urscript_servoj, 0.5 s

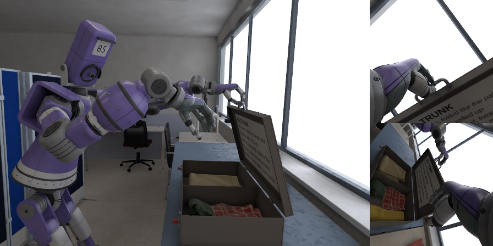R joints 80 60 -26 84 93 -72 -52, 581 -353 423, 51 1 -86, 49 82 29, 40, tips 15 20 124, 21 75 125, 4 74 125, -13 75 122. L joints 108 3 -55 46 14 -51 45, 792 26 501, 65 0 -76, -76 0 -65, 0, tips 15 -40 123, 21 -53 124, 4 -53 125, -12 -57 121. Torso joints 490. Base. Camera 510 -1106 543, 2 99 -12, 100 -2 3
servoj([1.4011, 1.0523, -0.4508, 1.4580, 1.6193, -1.2509, -0.9066]) # right
rq_move(149) # right
set_thumb([0.015, 0.020, 0.124]) # right
set_index([0.021, 0.075, 0.125]) # right
set_middle([0.004, 0.074, 0.125]) # right
set_ring([-0.013, 0.075, 0.122]) # right
servoj([1.8831, 0.0438, -0.9612, 0.7953, 0.2508, -0.8960, 0.7904]) # left
rq_move(255) # left
set_thumb([0.015, -0.040, 0.123]) # left
set_index([0.021, -0.053, 0.124]) # left
set_middle([0.004, -0.053, 0.125]) # left
set_ring([-0.012, -0.057, 0.121]) # left
set_torso([0.490])
set_base([0.000, 0.000, 0.0000])

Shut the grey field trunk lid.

servoj([1.3973, 1.0568, -0.4478, 1.4615, 1.6230, -1.2505, -0.9069]) # right
set_thumb([0.015, 0.019, 0.124]) # right
set_index([0.021, 0.074, 0.126]) # right
servoj([1.8898, 0.0395, -0.9614, 0.7997, 0.2509, -0.9040, 0.7909]) # left
set_thumb([0.020, -0.064, 0.112]) # left
set_index([0.020, -0.043, 0.119]) # left
set_middle([0.005, -0.048, 0.122]) # left
set_ring([-0.012, -0.054, 0.120]) # left
set_base([0.000, 0.000, -0.0005])
